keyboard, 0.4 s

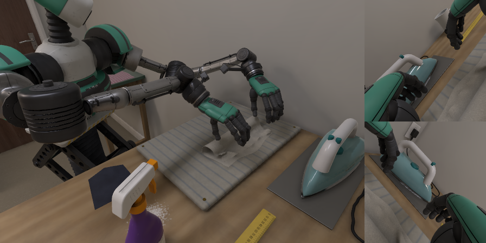R 127 370 506, 22 97 -13, 84 -26 -49, 68, tips 15 6 124, 21 89 126, 4 88 126, -13 89 122, -28 90 109. L 256 371 621, 9 97 -23, -28 25 93, 67, tips 15 -6 125, 21 -88 126, 4 -88 126, -13 -89 122, -27 -89 109. Base. Camera 467, -2 52 85, 100 5 0

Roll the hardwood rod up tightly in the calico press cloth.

R> a3 f3 w27 i6 e6 l7 z12 L> a28 f5 w6 k6 q8 j7 z13 little -1 -4 -1
